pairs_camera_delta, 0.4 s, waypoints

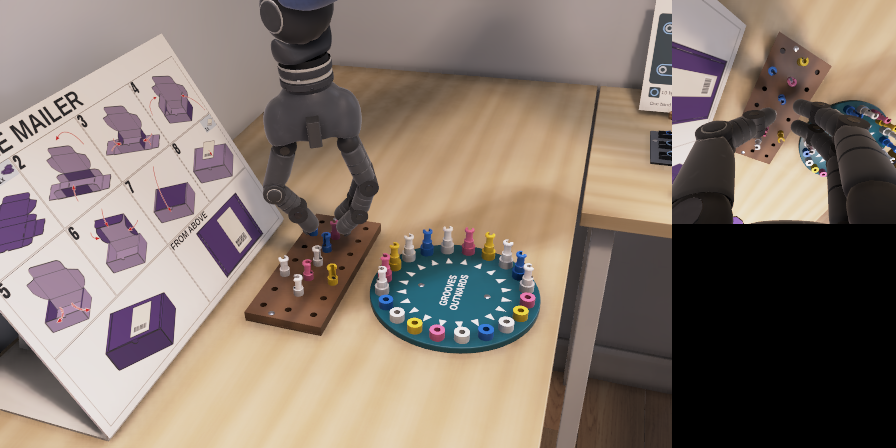R -12 -10 892, 11 82 56, 99 -14 1, 21, tips 0 -22 176, 15 21 178, -15 21 178. Base. Camera 538, -5 -85 -53

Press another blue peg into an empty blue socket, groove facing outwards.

position x=-3 y=+10 z=+11 rotation rx=+0.0 ry=-2.3 rz=-1.0 grip=+1 thumb thumb_x=+0 thumb_y=+0 thumb_z=+0 index index_x=+0 index_y=+0 index_z=+0 middle middle_x=+0 middle_y=+0 middle_z=+0 | base forward=-1 left=+0 turn_left=+0.0
